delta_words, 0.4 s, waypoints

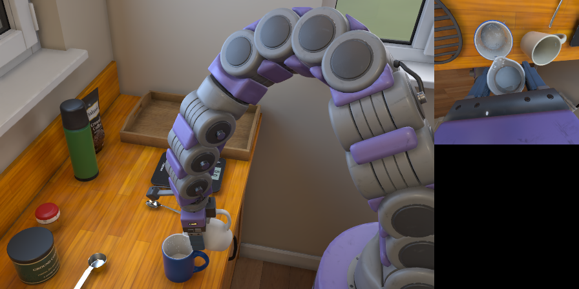R -24 744 659, 9 98 17, 1 -17 98, 65. Base. Camera 884, 2 60 80, 100 -3 0

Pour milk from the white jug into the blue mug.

R left 6 up 23 away 9 tipnear 3 ccw 5 tipleft 17 close 10 B500500500
